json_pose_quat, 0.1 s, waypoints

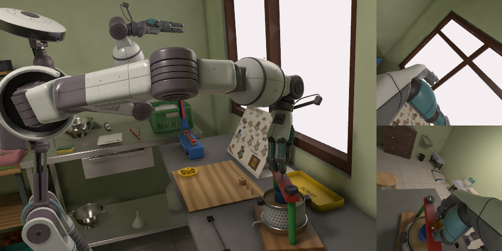R 688 -525 236, 1 2 -100, -87 -50 -2, 33, tips 21 31 153, 34 84 155, 9 85 154. L 610 95 721, 71 -68 -17, -69 -72 3, 119, tips 21 14 152, 30 -130 154, 6 -130 154. Base. Camera 109 -1245 631, 35 90 -26, 92 -38 -11
{"right": {"position": [0.688, -0.525, 0.236], "rotation": [0.012, -0.866, 0.500, 0.003], "gripper": 0.033, "thumb": [0.021, 0.031, 0.153], "index": [0.034, 0.084, 0.155], "middle": [0.009, 0.085, 0.154]}, "left": {"position": [0.610, 0.095, 0.721], "rotation": [0.249, 0.713, -0.277, 0.593], "gripper": 0.119, "thumb": [0.021, 0.014, 0.152], "index": [0.030, -0.130, 0.154], "middle": [0.006, -0.130, 0.154]}, "base": [0.000, 0.000, 0.000]}

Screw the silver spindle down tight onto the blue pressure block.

{"right": {"position": [0.688, -0.525, 0.237], "rotation": [0.010, -0.869, 0.495, 0.001], "thumb": [0.022, 0.031, 0.153], "index": [0.034, 0.085, 0.155], "middle": [0.009, 0.084, 0.154]}, "left": {"position": [0.610, 0.095, 0.720], "thumb": [0.021, 0.013, 0.152]}, "base": [-0.001, 0.000, 0.000]}
